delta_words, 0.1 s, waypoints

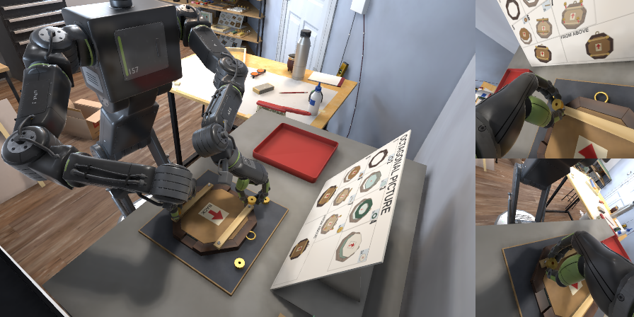R -138 561 463, 0 100 -1, -14 1 99, 16, tips 15 30 124, 24 62 126, 7 61 125, -10 43 56, -22 42 51. L 58 562 509, 0 100 0, -98 0 -18, 16, tips 16 -31 124, 24 -62 125, 6 -62 125, -10 -43 55, -22 -42 51. Base. Camera 632, 2 64 77, 100 -4 0

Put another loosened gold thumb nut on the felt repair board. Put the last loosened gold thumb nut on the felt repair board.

R right 30 up 10 near 38 cw 27 close 15t501515496i498490497m500493497r500499500l501499502 L right 19 up 11 near 7 cw 17 close 15t501489497i498507498m500505498r500501500l500500500 B500500500
